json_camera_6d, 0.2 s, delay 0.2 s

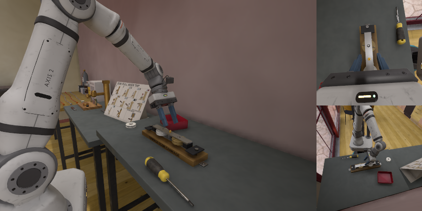R 49 66 631, 31 93 -19, -79 14 -60, 44. Camera 1170, 0 -97 -24
{"arm": {"position": [0.049, 0.066, 0.631], "rotation": [0.527, -0.335, -0.781, -0.790, 0.144, -0.595], "gripper": 0.044}}

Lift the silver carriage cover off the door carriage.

{"arm": {"position": [0.049, 0.092, 0.638], "rotation": [0.514, -0.329, -0.792, -0.803, 0.139, -0.579], "gripper": 0.044}}
